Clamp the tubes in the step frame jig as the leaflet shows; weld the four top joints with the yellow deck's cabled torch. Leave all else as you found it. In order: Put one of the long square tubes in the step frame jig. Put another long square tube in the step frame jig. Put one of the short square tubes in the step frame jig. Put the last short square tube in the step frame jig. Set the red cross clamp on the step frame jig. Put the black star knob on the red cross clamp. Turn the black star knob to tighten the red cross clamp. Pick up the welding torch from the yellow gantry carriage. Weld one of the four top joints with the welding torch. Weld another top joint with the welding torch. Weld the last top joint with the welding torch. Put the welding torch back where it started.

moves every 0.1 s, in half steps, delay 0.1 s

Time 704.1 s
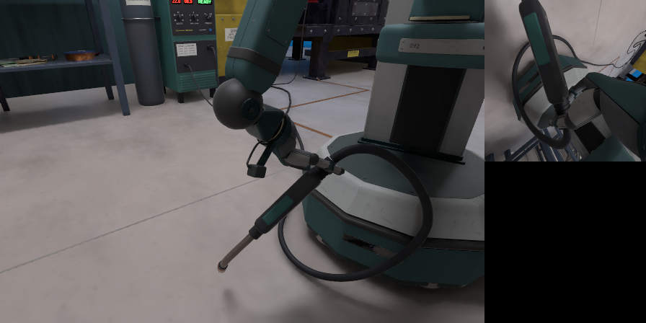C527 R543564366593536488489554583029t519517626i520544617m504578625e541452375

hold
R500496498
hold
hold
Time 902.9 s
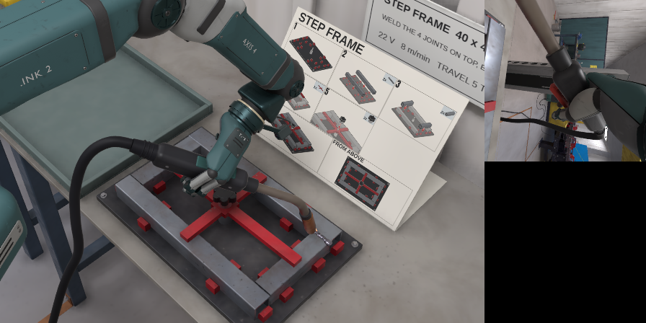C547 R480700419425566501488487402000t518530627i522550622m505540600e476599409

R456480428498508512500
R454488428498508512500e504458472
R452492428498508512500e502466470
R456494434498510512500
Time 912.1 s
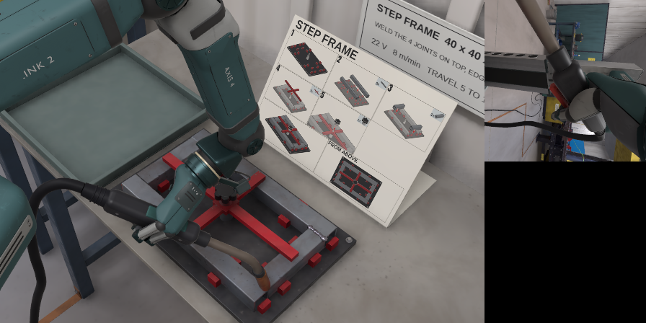C547 R462704397423564505481484403000t519528627i520537607m505539600e478589403

Ri500496494
Ri499495493
hold
hold
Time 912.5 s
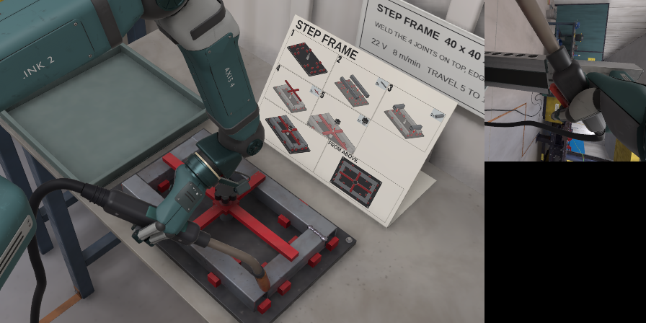C547 R462704397423564505481484403000t519528627i520537605m505539600e478589403

Ri500495495
Ri500495496
Ri500496496
hold
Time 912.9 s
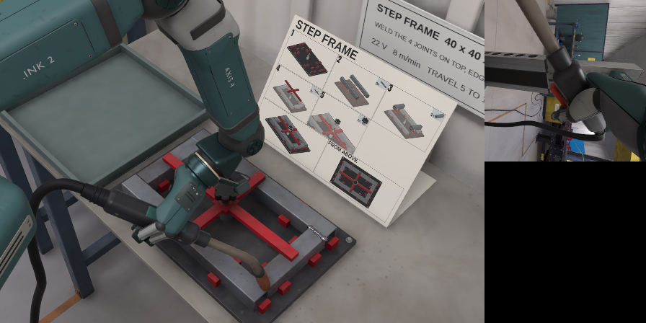C547 R462704397423564505481484403000t519528627i520536605m505539600e478589403

hold
Ri499495493
hold
hold
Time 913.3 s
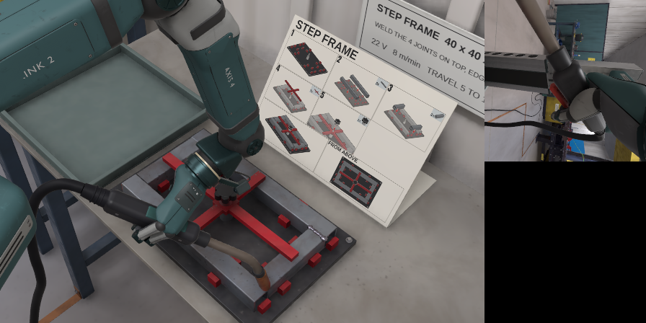C547 R462704397423564505481484403000t519528627i520536603m505539600e478589403

hold
hold
hold
Ri500496496
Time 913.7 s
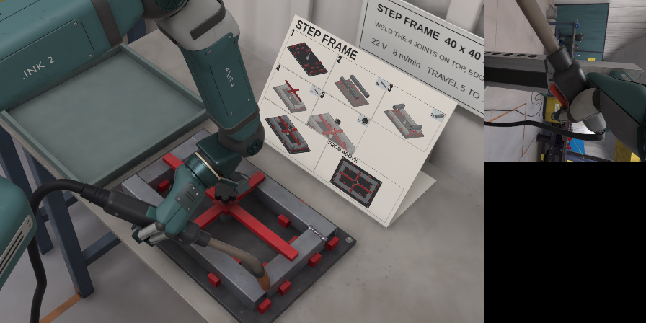C547 R462704397423564505481484403000t519528627i519535603m505539600e478589403

hold
hold
hold
R500494496
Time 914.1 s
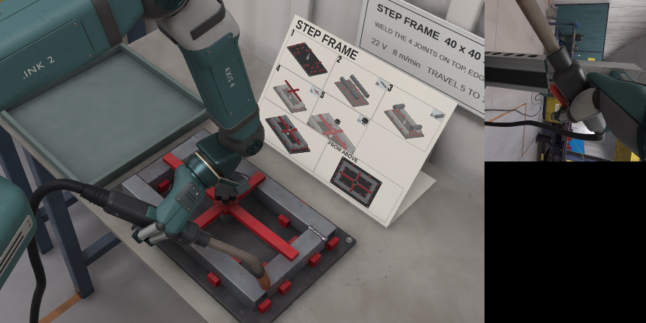C547 R462704397423564505481484403000t519528627i520535603m505539600e478589403

hold
hold
hold
Ri499495493
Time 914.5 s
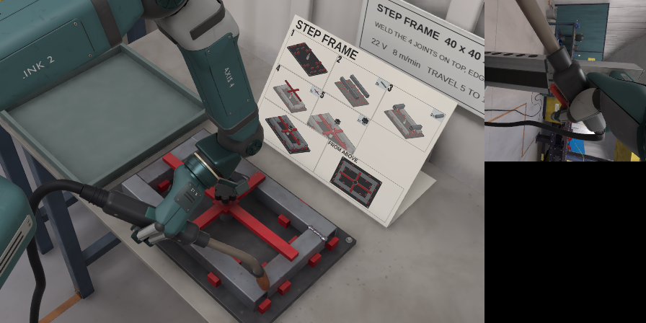C547 R462704397423564505481484403000t519528627i520535603m505539600e478589403

hold
hold
hold
hold
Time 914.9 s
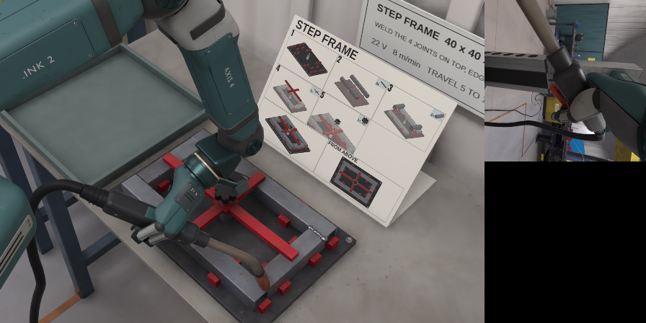C547 R462704397423564505481484403000t519528627i519535602m505539600e478589403

hold
hold
hold
hold
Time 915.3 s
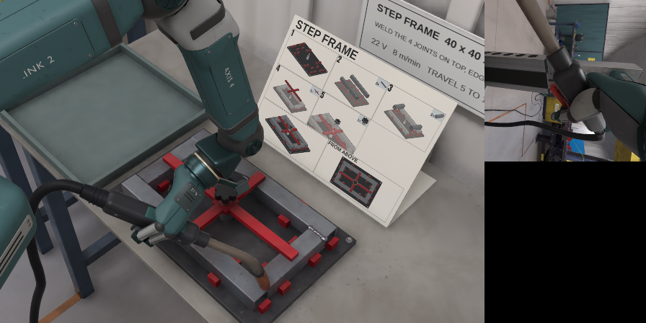C547 R462704397423564505481484403000t519528627i519535602m505539600e478589403

Ri500495493
Ri499495492
hold
hold
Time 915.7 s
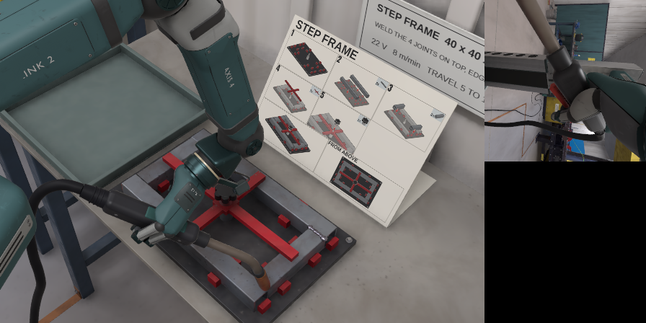C547 R462704397423564505481484403000t519527627i519535601m505539600e478589403

hold
Ri500495494
hold
hold
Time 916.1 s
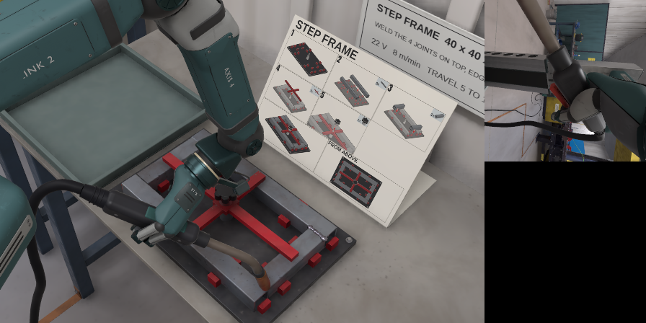C547 R462704397423564505481484403000t519527627i520535601m505539600e478589403

hold
Ri500503505
hold
Ri501504506
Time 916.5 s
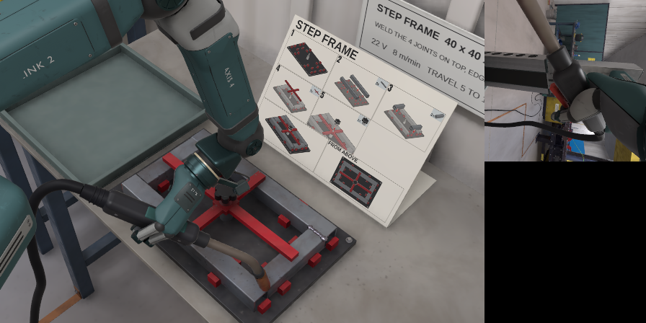C547 R462704397423564505481484403000t519528627i520537605m505539600e478589403

Ri501503505
Ri500502504
Ri500500503
hold
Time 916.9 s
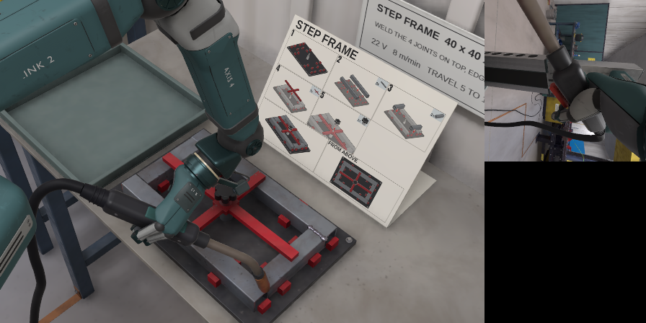C547 R462704397423564505481484403000t518529627i520540611m505539600e478589403

hold
hold
hold
hold
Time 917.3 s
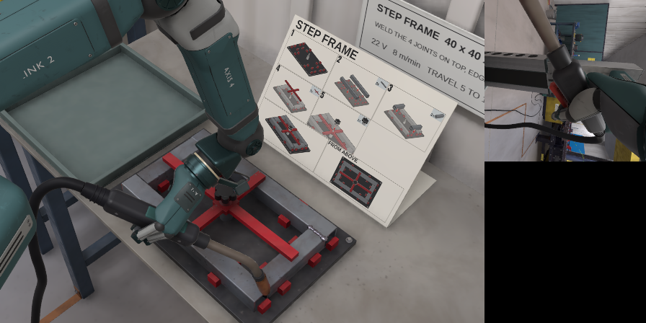C547 R462704397423564504481484403000t518529627i520540611m505539600e478589403

Ri500495496
Ri500493493
hold
Ri500496496
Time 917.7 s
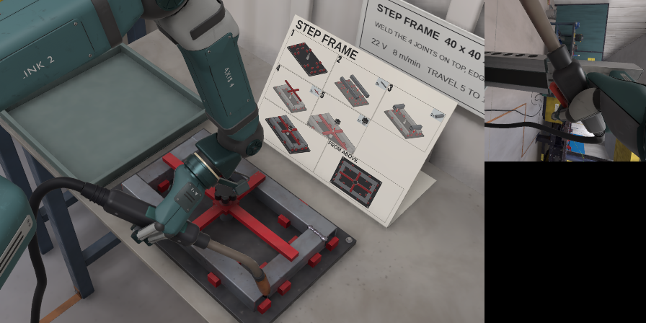C547 R462704397423564504481484403000t518528627i520537608m505539600e478589403

Ri500497498
hold
hold
hold
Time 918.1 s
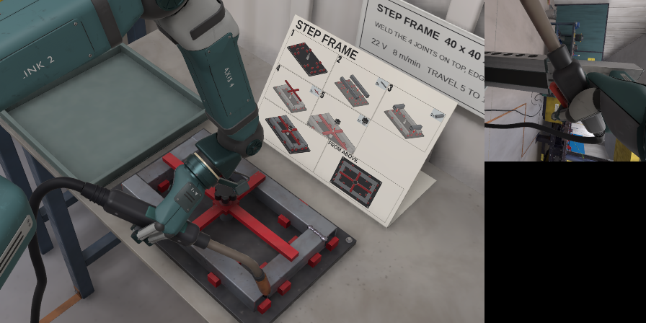C547 R462704397423564504481484403000t518528627i520537609m505539600e478589403

hold
hold
Ri499495494
hold
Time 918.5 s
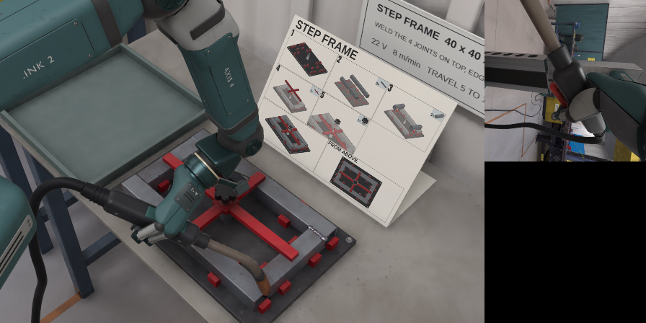C547 R462704397423564504481484403000t518528627i520537608m505539600e478589403

hold
hold
hold
hold
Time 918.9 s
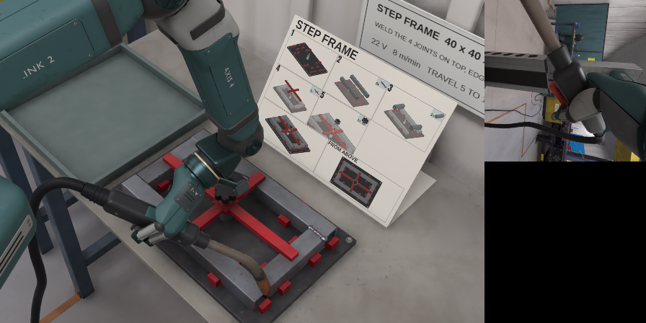C547 R462704397423564504481484403000t518528627i520536607m505539600e478589403

hold
hold
hold
R502494502502500508500
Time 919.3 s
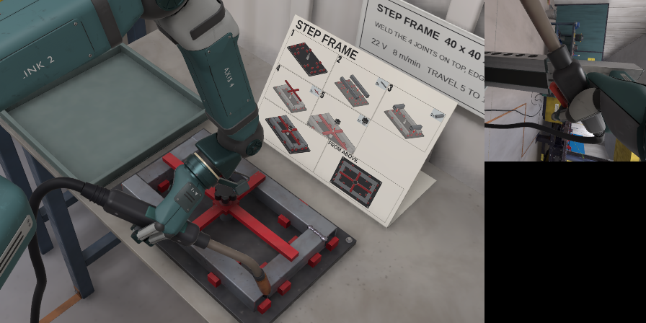C547 R462704397423564504481484403000t518528627i520536607m505539600e478589403

R502496504502498508500
hold
R502494498
hold
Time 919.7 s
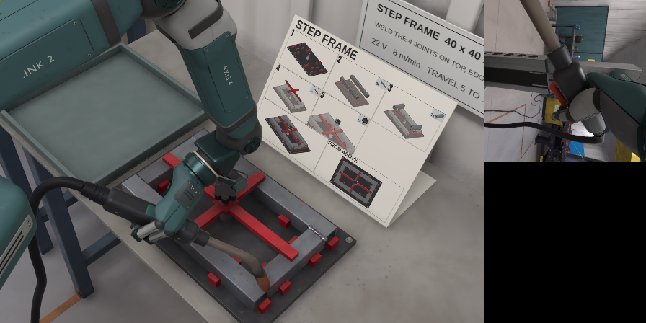C547 R461704398423564503483484403000t518528627i520536607m505539600e477590404

hold
Ri500496494
Ri499495493
hold
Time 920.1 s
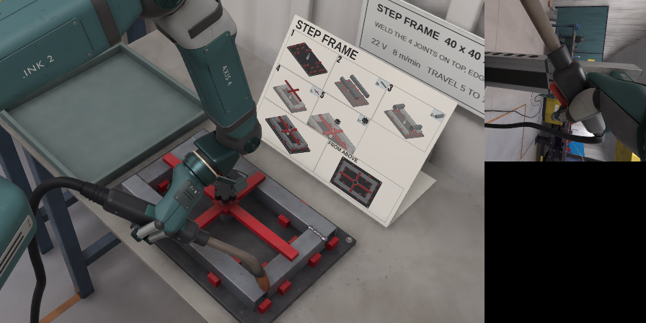C547 R461704398423564503483484403000t518528627i520536605m505539600e477590404

Ri499496496
hold
hold
hold
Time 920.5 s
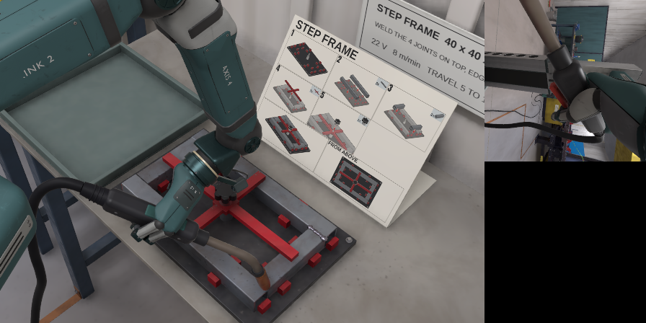C547 R461704398423564503483484403000t518528627i519536604m505539600e477590404

hold
hold
hold
R504494494
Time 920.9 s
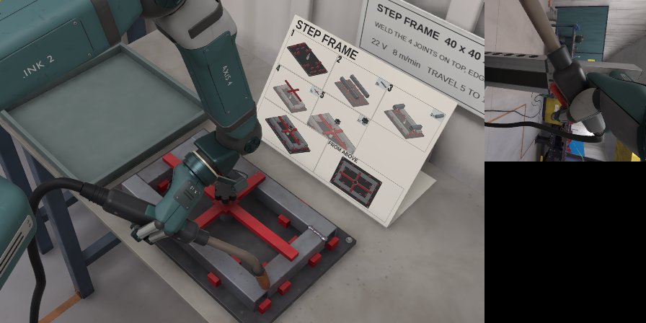C547 R461704398423564503483484403000t518528627i519535604m505539600e477590404

R504492492500504508500
hold
hold
hold
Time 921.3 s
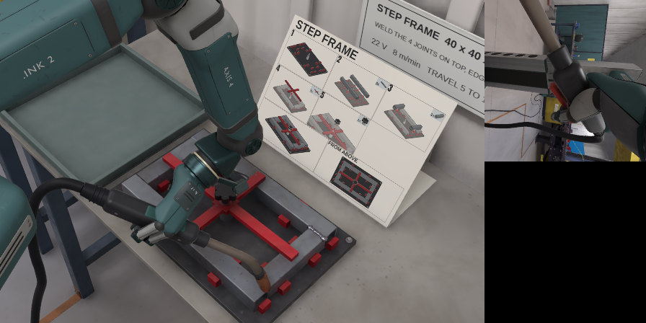C547 R461704397423564504482484403000t518527627i519535604m505539600e478590403

hold
R502496498502500508500
R502496498
R502494498
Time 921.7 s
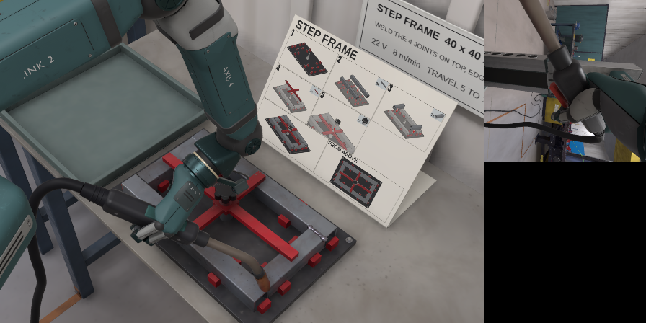C547 R461704397423564504482484403000t518527627i519535604m505539600e478590404

R502494498
hold
hold
Ri500496494
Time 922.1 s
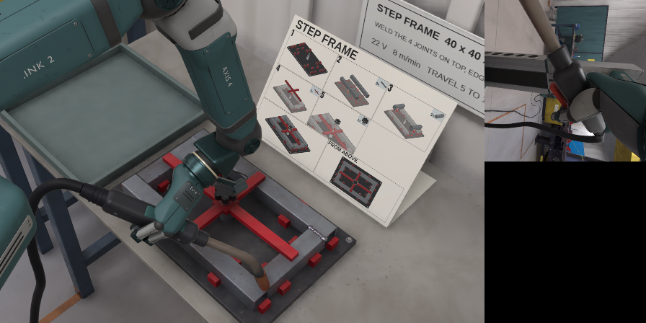C547 R461704397423564503482484403000t518527627i519535604m505539600e478590404

Ri500495493
hold
hold
Ri499496496
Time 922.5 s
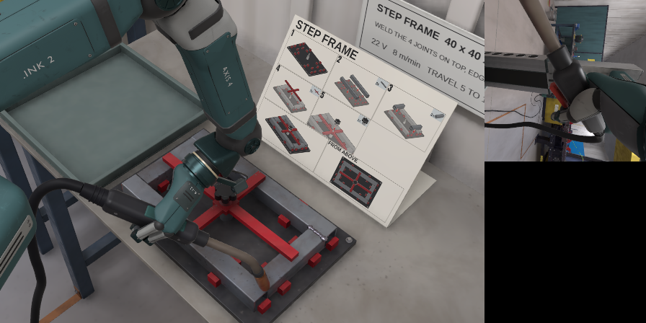C547 R461704397423564503482484403000t519527627i520535602m505539600e478590404

hold
hold
hold
hold
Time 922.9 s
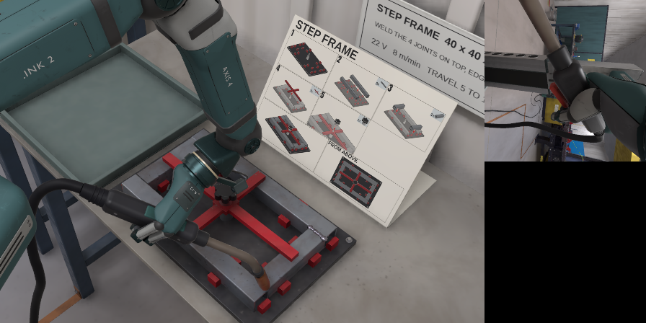C547 R461704397423564503482484403000t519527627i519535602m505539600e478590404

Ri500495493
hold
hold
hold
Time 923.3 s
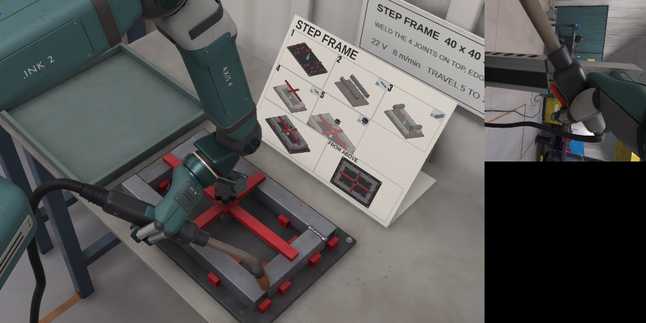C547 R461704397423564503482484403000t519527627i520535601m505539600e478590404

Ri499496494
hold
hold
hold
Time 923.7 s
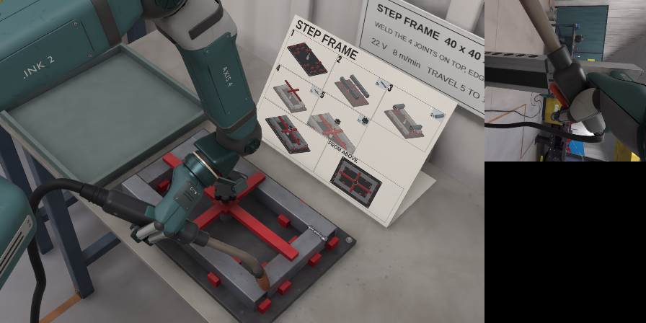C547 R461704397423564503482484403000t519527627i519535601m505539600e478590404

hold
Ri500495493
Ri500495492
hold
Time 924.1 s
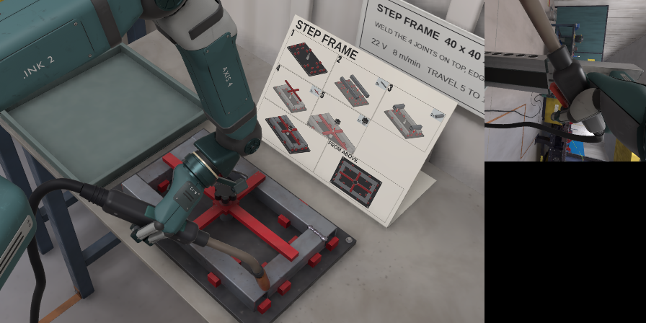C547 R461704397423564503482484403000t519527627i520535600m505539600e478590404

Ri499495493
hold
hold
hold
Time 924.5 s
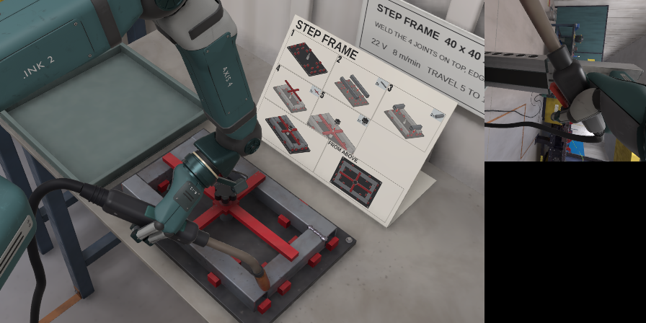C547 R461704397423564503482484403000t519527627i519535600m505539600e478590404

hold
hold
Ri500495492
hold
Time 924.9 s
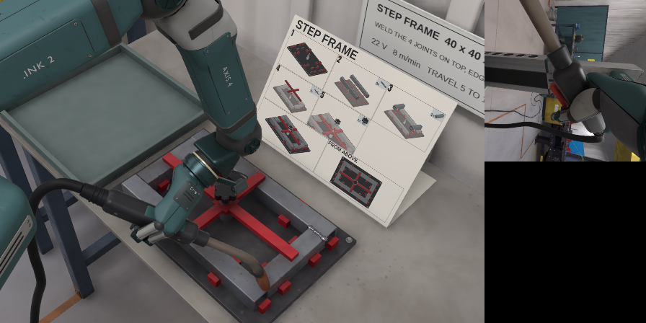C547 R461704397423564503482484403000t519527627i520535599m505539600e478590404

hold
hold
hold
hold
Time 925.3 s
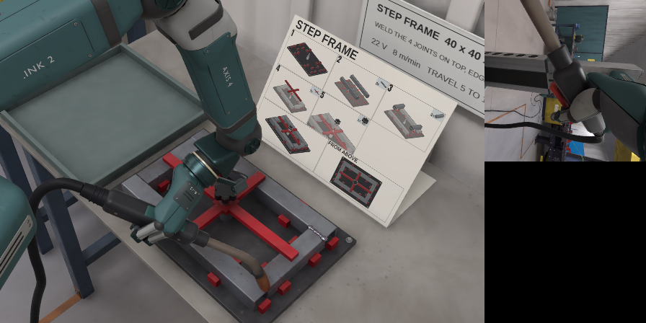C547 R461704397423564503482484403000t519527627i520535599m505539600e478590404

hold
hold
hold
R502492498
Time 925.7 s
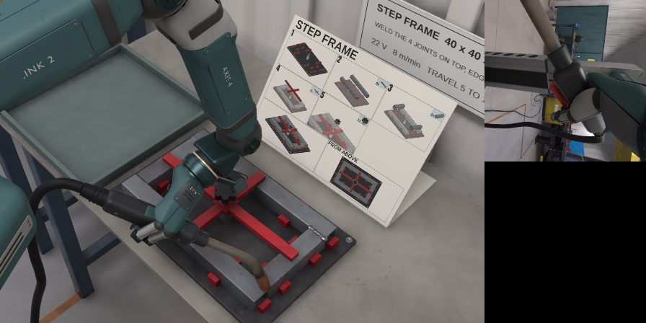C547 R461704397423564503482484403000t519527627i520535599m505539600e478590404

R502490500
R502492500502500508500
hold
hold
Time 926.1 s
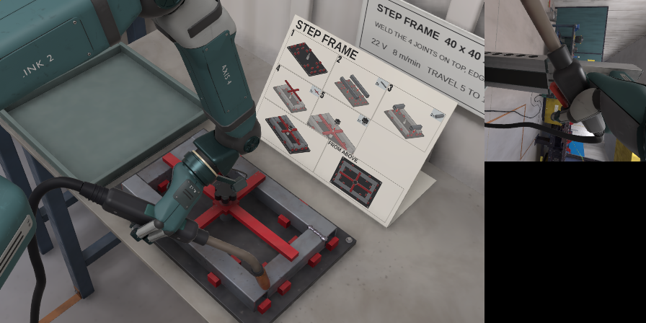C547 R461704398423563503483484403000t519527627i520535599m505539600e477590404

hold
R504492496
hold
Ri499495492
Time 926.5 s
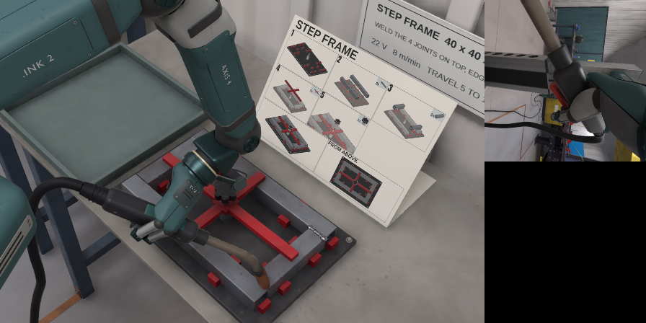C547 R461704398423563503483484403000t519527627i520535599m505539600e477590404

hold
hold
hold
hold
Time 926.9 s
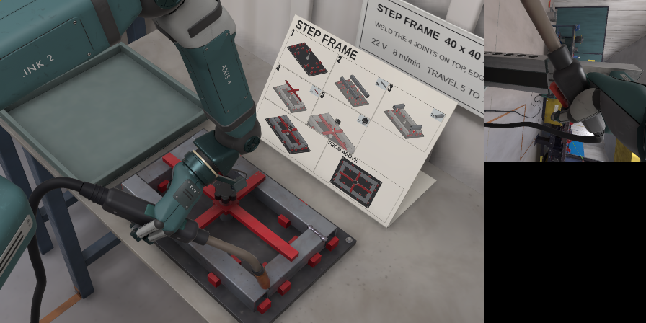C547 R461704398423564503483484403000t519527627i519535599m505539600e477590404

hold
hold
hold
hold
